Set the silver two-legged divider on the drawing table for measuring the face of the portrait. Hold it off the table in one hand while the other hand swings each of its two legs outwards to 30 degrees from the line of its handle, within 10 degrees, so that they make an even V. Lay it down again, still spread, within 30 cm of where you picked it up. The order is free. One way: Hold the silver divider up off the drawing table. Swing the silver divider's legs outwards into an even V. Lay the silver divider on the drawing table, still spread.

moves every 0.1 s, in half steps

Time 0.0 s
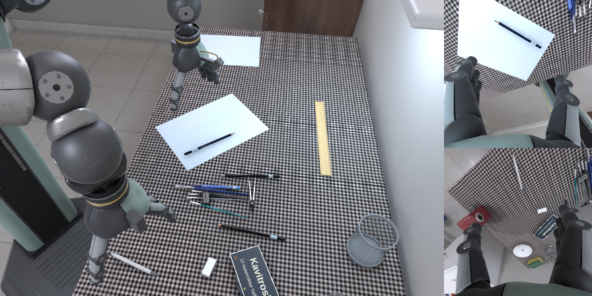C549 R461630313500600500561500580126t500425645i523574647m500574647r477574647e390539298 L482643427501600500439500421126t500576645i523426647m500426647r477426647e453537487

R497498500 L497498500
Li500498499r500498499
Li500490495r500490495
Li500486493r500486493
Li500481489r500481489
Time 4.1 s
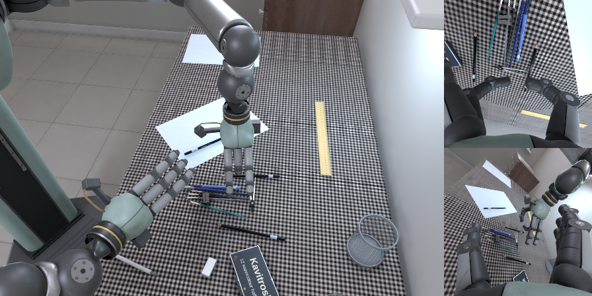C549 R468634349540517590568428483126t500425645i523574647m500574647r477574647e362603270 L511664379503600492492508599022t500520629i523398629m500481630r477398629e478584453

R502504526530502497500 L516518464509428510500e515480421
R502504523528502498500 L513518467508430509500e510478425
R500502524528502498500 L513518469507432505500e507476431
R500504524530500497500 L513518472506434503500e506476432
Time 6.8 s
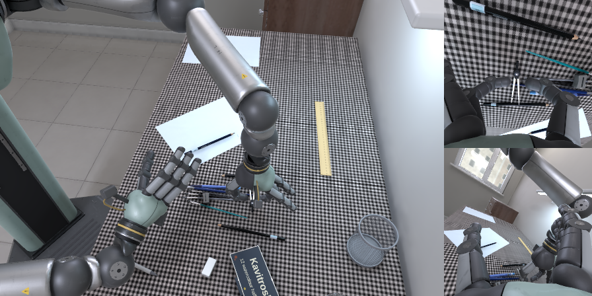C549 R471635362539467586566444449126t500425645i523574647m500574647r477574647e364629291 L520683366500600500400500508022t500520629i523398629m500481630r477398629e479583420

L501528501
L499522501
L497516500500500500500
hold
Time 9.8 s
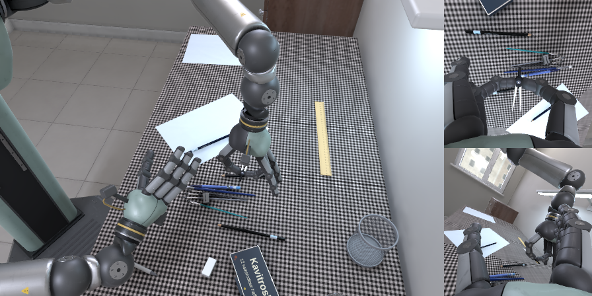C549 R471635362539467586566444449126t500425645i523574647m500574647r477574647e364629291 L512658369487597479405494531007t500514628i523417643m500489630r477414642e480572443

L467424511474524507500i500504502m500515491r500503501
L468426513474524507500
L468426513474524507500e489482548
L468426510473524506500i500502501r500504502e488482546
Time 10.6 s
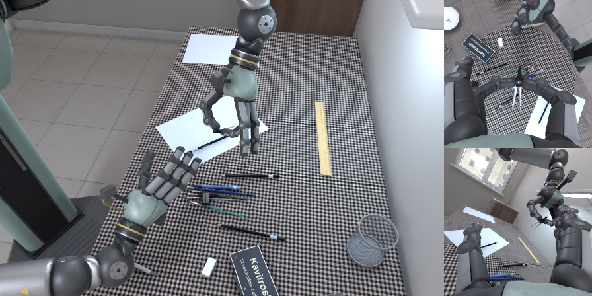C549 R471635362539467586566444449126t500425645i523574647m500574647r477574647e364629291 L500628373469582452421506561007t500514628i523421645m500489630r477421645e474566467

R507492513501498499500 L468428510470520500500
R516486526503498497500 L468426510470520500500
R527480538504498496500 L470428511470518500500
R533474548504496496500 L468428513467516500500
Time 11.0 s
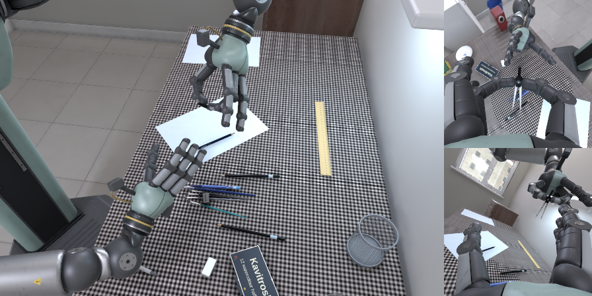C549 R474633367537465586566444449126t500425645i523574647m500574647r477574647e369629295 L492610375460568439432522570007t500514628i523422645m500489630r477421645e470566476

R539470554503496494500 L468428510468516497500
R540468558505496493500 L468430510469516499500
R537472553505498493500 L470438509472514499500
R532476544504498496500 L474448507476510498500
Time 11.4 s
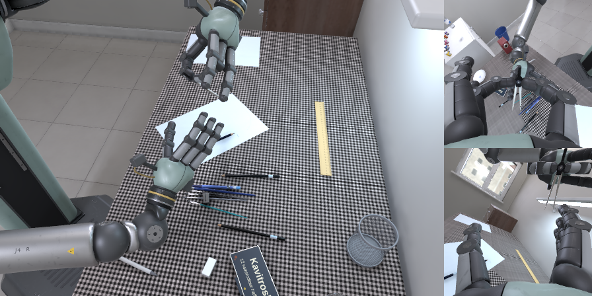C549 R483627378532460586565443449126t500425645i523574647m500574647r477574647e380626306 L486596378453554430440539570007t500514628i523422645m500489630r477421645e465567484

R524480535503498497500 L480458505482506498500
R516482526 L484470504486504499500
R507490513 L490484501492504500500
hold
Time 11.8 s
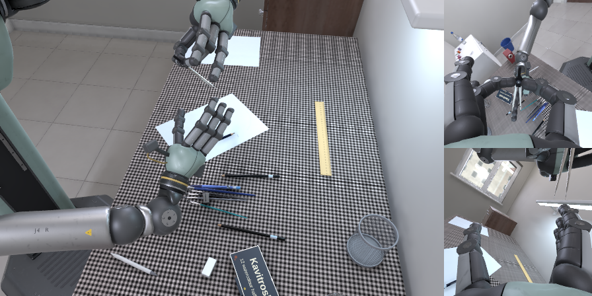C549 R488624384531459586565443449126t500425645i523574647m500574647r477574647e386624312 L483589379451547426444548567007t500514628i523422645m500489630r477421645e463568487

hold
R496498498501500499500
hold
hold
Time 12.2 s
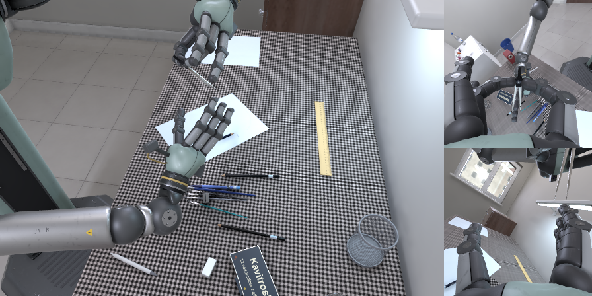C549 R488624384531458585564443449126t500425645i523574647m500574647r477574647e386624313 L484589379451546426444547568007t500514628i523422645m500489630r477421645e463568487

R502492511499502501500
R506484522498504504500
R506480527498504507500
R505480523498504507500
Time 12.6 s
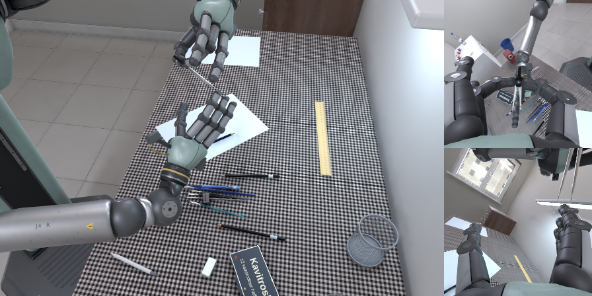C549 R490622388534460585565444448126t500425645i523574647m500574647r477574647e386624313 L484589379451546426444547568007t500514628i523422645m500489630r477421645e463568487

R498480513
R488480505
R480478499
R476474498
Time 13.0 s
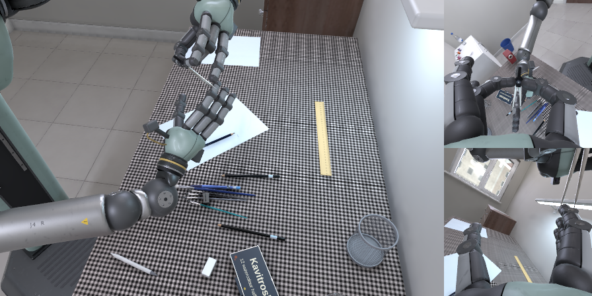C549 R488618390535461585565445448126t500425645i523574647m500574647r477574647e384625311 L484589379451546426444547568007t500514628i523422645m500489630r477421645e463568487

R475472496
R473472497e487500477
R475474496503498500500
R476474498503498503500
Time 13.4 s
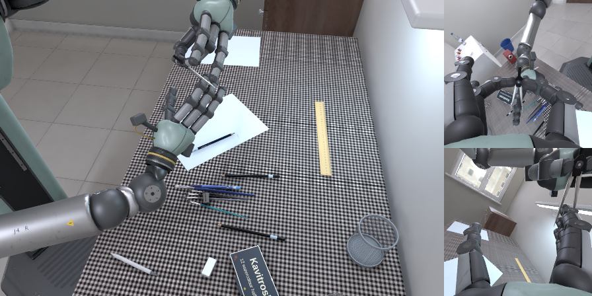C549 R483612389535461585566446448126t500425645i523574647m500574647r477574647e380626306 L483589379451546426444548568007t500514628i523422645m500489630r477421645e463567487

R476476498505494506500
R477478499508492512500
R477482499512488516500
R479482500513486518500
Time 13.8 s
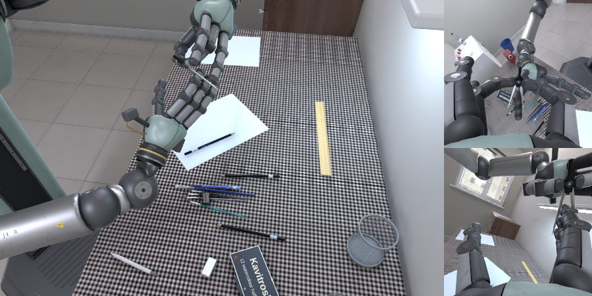C549 R479608389534459585573455449126t500425645i523573647m500574647r477574647e377629305 L483589379451546426444548568007t500514628i523422645m500489630r477421645e463567487

R480480499515484522500
R483478496517484525500i500501500
R485480495517482525500i500502499 Lt500492497i500501500m500515490r500501500
R485478495517480525500
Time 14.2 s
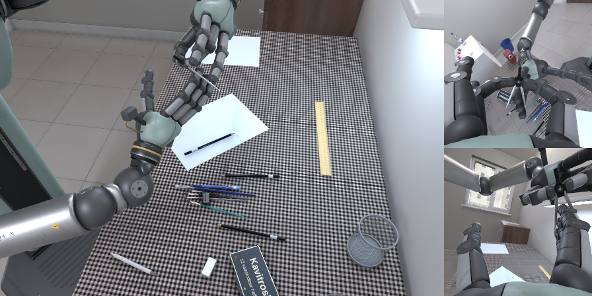C549 R476605389532455583584472453126t500425645i523572647m500574647r477574646e375631306 L484589379451546426444547568007t500514628i523422645m500489630r477421645e463567487

R488478492519482526500
R488478492519482526500i500503499
R488478490517482525500i500503499
R489476488517482525500i500503499
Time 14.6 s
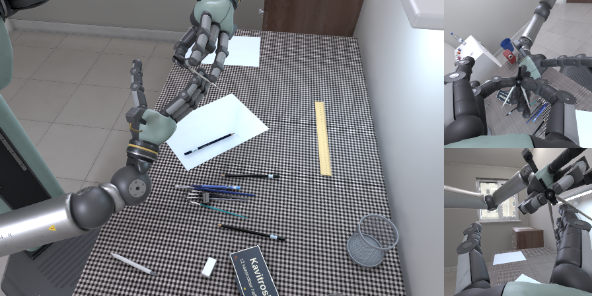C549 R474600387529449581594498465126t500425645i523574647m500574647r477575646e373634308 L484589379451546426444547568007t500514628i523423645m500489630r477423645e463567487

R492476488519482526500i500503499
R493476487519482526500r500499501e500506508
R495478488516482523500i500502499r500498501
R496480487515484522500
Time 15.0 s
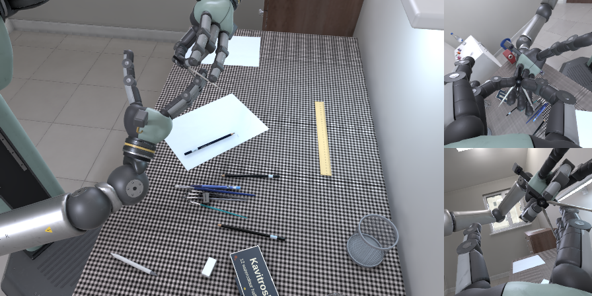C549 R473595385529445578596521480126t500425645i523575647m500574647r477575646e373636310 L484589379451546426444547568007t500514628i523423645m500489630r477423645e463568487

R496484490512488516500
R498488491508492512500r500497501
R496492496504496507500
Ri500501499
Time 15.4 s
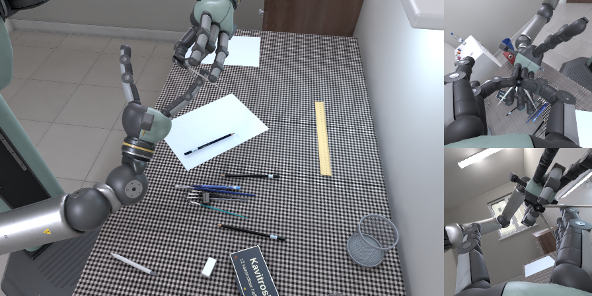C549 R473593383529443577594532488126t500425645i523575646m500574647r477575646e372637312 L484589379451547426444547568007t500514629i523423645m500490630r477423645e463568487

hold
R497498500r500497501
Ri500501500
R503506500r500497501
R506516495r500497501 L499496501
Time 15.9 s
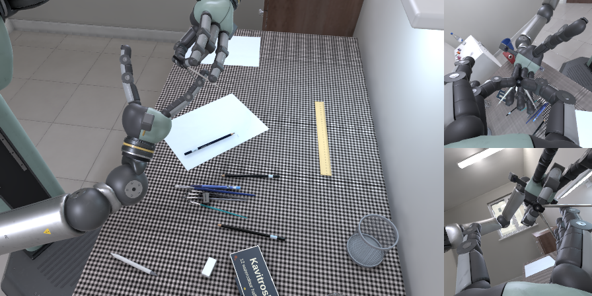C549 R473593383529443576594532488126t500425645i523575646m500574647r477574646e372637312 L484589379451547426444547568007t500514629i523423645m500490630r477423645e463568487

R501528483i500499501 L505494509501500499500t500494497m500513492
R490536468r500501500 L513494518503498497500
R477542454 L524512524509496498500
R468540448i500499500 L533534524514494495500t500493496m500513491e509486486
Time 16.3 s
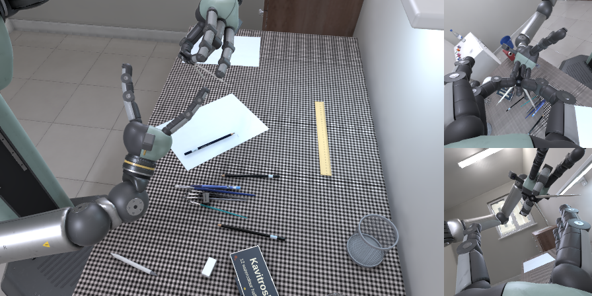C549 R472601377529443576594532487126t500425645i523575647m500574647r477573647e370637309 L487590382453549427443546568007t500514629i523423645m500489630r477423645e463567486

R467536449 L539556522520492492500
R469534455 L546570520524490491500t500492496m500514490
R476526465 L547580519527490491500m500515490
R481518474 L549584518527490488500
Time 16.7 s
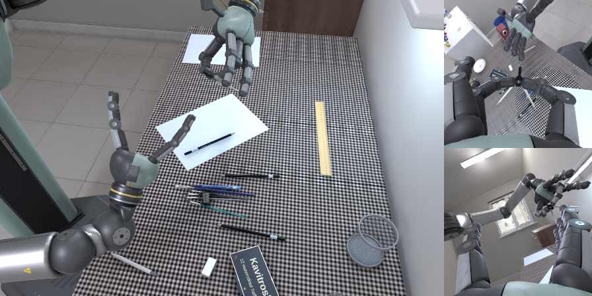C549 R466608367529443576594532487126t500424645i523574647m500574647r477574647e363639304 L498605387460563434441537571007t500514629i523423645m500489630r477423645e466565482

R489510485 L547586516527488488500
R493502495 L546586518527486488500
L546584518526486487500
L546586518526486487500
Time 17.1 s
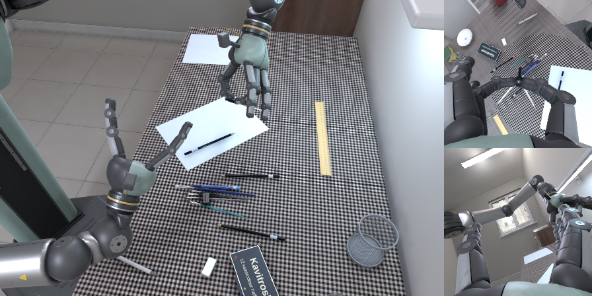C549 R465610365529443576594532488126t500424645i523574647m500574647r477574647e362639303 L509625391472578445437528572007t500514629i523423645m500489630r477423645e469567477

L546584515525486488500
L546584515525486488500e517506465
L545584516526486487500e518504467
L547584516525486486500
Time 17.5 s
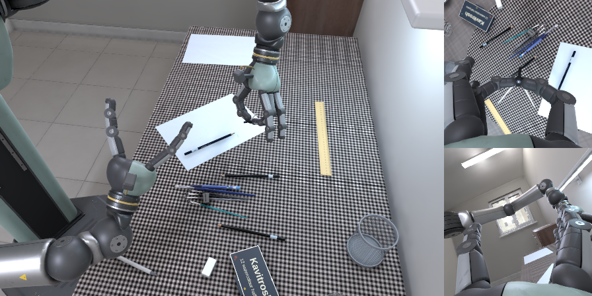C549 R465610365529443576594532488126t500424645i523574647m500574647r477574647e362639303 L519641394482588456432521570007t500514629i523423645m500489630r477423645e473568470

L546586518523484484500
L546586518523484484500
L545586516522484485500
L545586513522486485500
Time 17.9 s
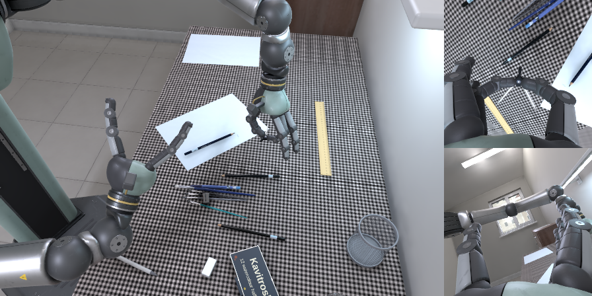C549 R465610365529443576594532488126t500424645i523574647m500574647r477574647e362639303 L530661398496596471426516566007t500514629i523423645m500489630r477423645e476573462

L540586515520486487500
L535580511518488487500
L525570510512492489500
L514558506507494493500e504524463
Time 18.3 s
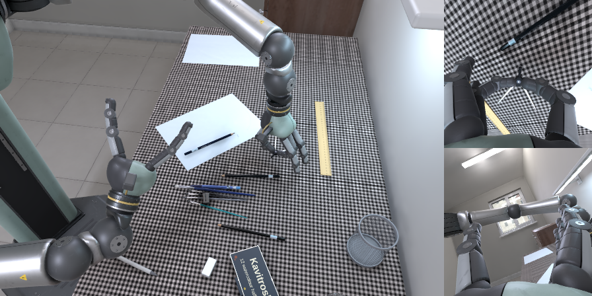C549 R465610365529443576594532488126t500424645i523574647m500574647r477574647e362639303 L540681401507599485422514561007t500514629i523423645m500489630r477423645e478580452

L504542504
L500528500
L497514500
hold
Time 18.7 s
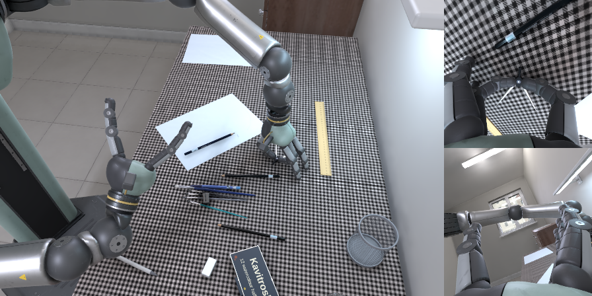C549 R465610365529443576594531488126t500424645i523574647m500574647r477574647e362639303 L541687402509599487421515559007t500514629i523423645m500489630r477422645e478583450

hold
hold
hold
L497502500503500503500t500494497m500512493
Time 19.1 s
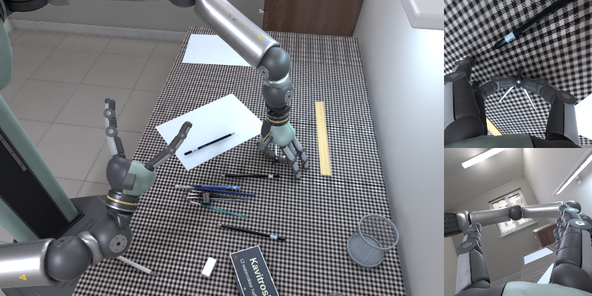C549 R465610365529443576594531488126t500424645i523574647m500574647r477574647e362639303 L541687402510599487421516559007t500514628i523423645m500489630r477422645e478583450

L496502498504500504500t500498499m500504498
L496502498504500507500t500501500m500500501r500501500
L497502500504502507500m500499500r500501500
L497504500505502509500t500501500r500501500
